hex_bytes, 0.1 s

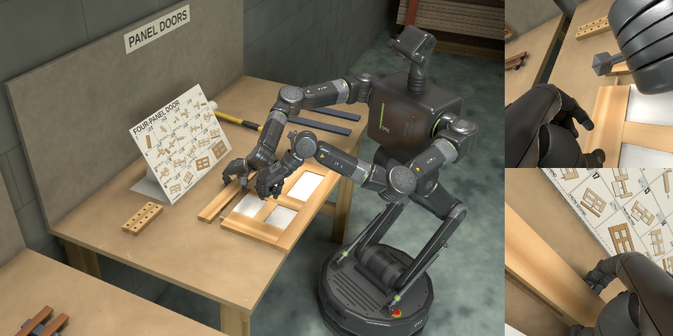R -46 1083 1463, 5 96 27, -88 -9 47, 42, tips 15 19 124, 23 76 125, 6 76 125, -10 43 55, -22 42 50. L 64 972 1254, 0 100 0, 99 0 17, 14, tips 15 -26 124, 15 -68 125, 6 -43 74, -10 -40 66, -22 -39 60. Base. Camera 1100, 1 57 82, 100 -1 0

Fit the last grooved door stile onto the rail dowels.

80381B801800800800B778008008008008008008008008008008008008008008007FD8057FE800800800D9F800800800800800800800800800800800800800800800800800800
